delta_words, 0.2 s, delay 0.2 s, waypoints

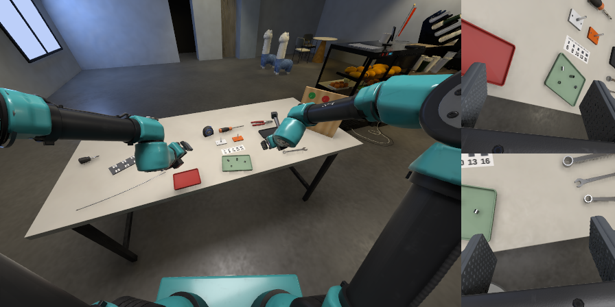R 202 455 565, -1 73 68, 92 -26 30, 94. L -210 435 452, 7 67 74, 75 -52 40, 94. Camera 656, 0 69 73, 100 0 0

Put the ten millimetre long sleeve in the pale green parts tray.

R left 57 down 16 away 47 tipaway 0 L right 0
